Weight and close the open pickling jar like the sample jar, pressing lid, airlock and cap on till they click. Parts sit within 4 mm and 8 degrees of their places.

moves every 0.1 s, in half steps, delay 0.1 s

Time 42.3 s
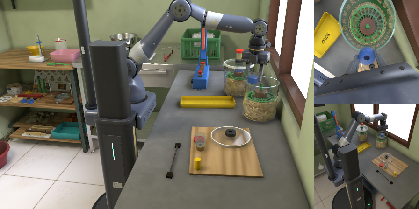C524 R608621565499600500584500445046e527545582

R539506518
R518502506
hold
hold
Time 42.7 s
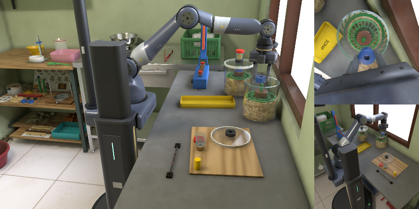C524 R613622568500600500584500445046e531550582

hold
hold
hold
R496498501
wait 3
R508502517
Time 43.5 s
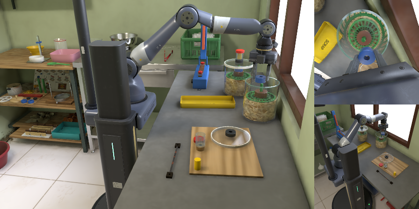C524 R613622568500600500584500445046e531549582

R517506532
R522514538
R520522532
R512530521
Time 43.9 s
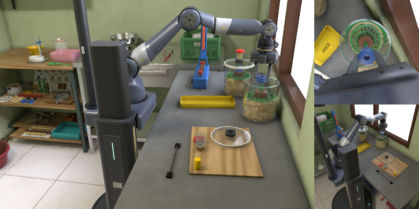C524 R617625574500600500584500445046e535554585

R503532508
R497538500
R497540500
R497536500
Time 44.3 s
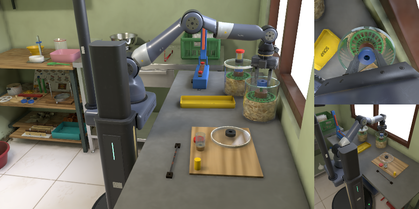C524 R618633575500600500584500445046e536556585

R497524500
R497510500
hold
hold
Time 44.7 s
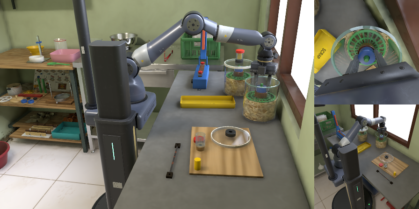C524 R618637575500600500584500445046e537557585

R497502500500500500516
hold
hold
hold
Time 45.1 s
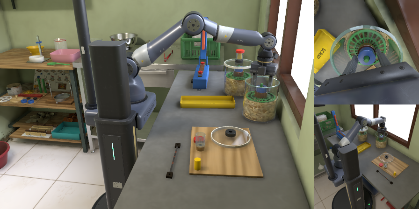C524 R618638575500600500584500445062e537558585

R498482501
R498458501
R494432499
R489410493
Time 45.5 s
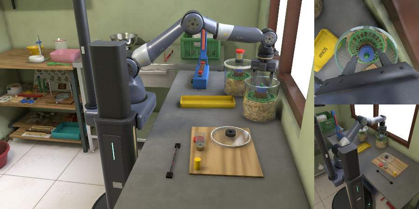C524 R618630575500600500584500445062e535555585

R475412474500500500506
R451438447
R429472426
R418504412
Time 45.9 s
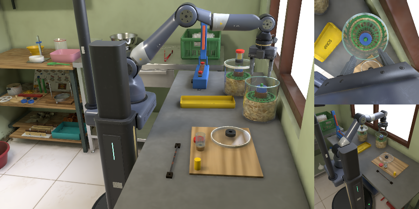C524 R611616567500600500584500445068e529548583

R416526408
R417542410
R418556412500500500500
R422566416
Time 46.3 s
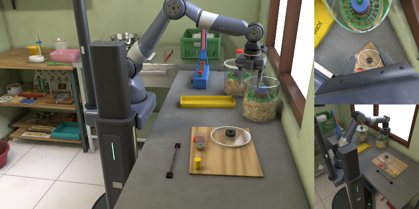C524 R593623547500600500584500445068e518538575

R426574421
R431582427
R440588436
R453588450
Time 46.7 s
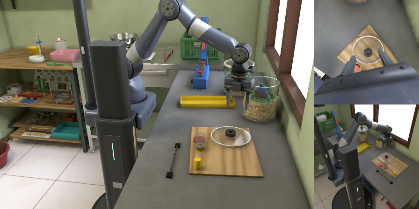C524 R577641529500600500584500445068e513537566

R469574466
R481554482
R489530493
R497510500
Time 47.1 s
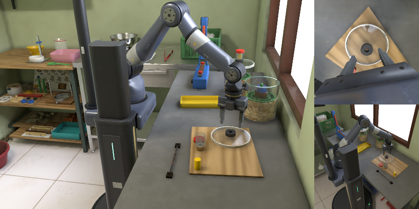C524 R571656523500600500584500445068e516543559

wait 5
R500498503
hold
hold
hold
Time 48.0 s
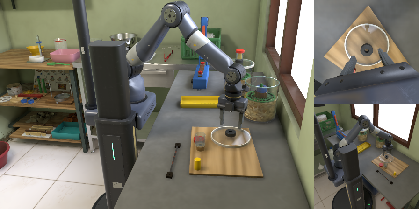C524 R571656523500600500584500445068e516543558

R500522503500500500489
R502544503
R502548503
R500536503500500500473
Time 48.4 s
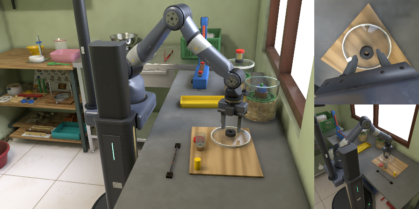C524 R571664523500600500584500445057e519547557

R498516501
hold
hold
hold
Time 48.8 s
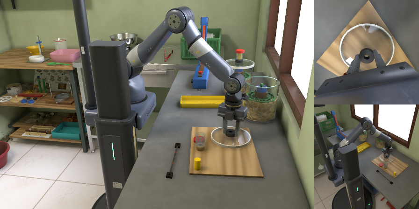C524 R571666523500600500584500445040e520549556

R500474503
R500446503
R502416506
R506396511
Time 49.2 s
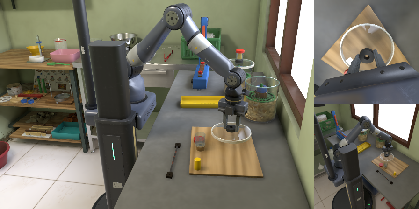C524 R571658523500600500584500445040e518546557

R515386519
R521386527
R534392540
R546400553
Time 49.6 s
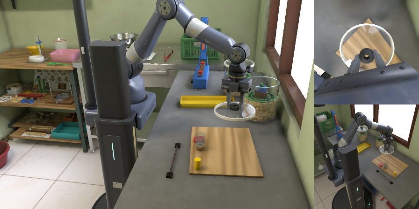C524 R577631529500600500584500445040e510535566

R559420566
R569438578
R575460586
R579478588
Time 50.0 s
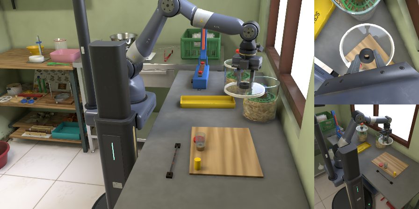C524 R592617545500600500584500445040e515536574

R580494590
R579504588
R570510580
R560512567
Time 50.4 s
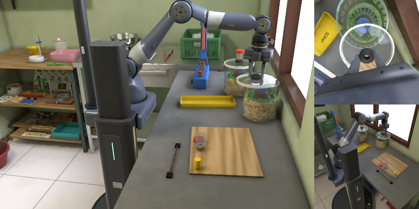C524 R607617562500600500584500445040e524543579

R543510548
R525506532
R509500515
hold
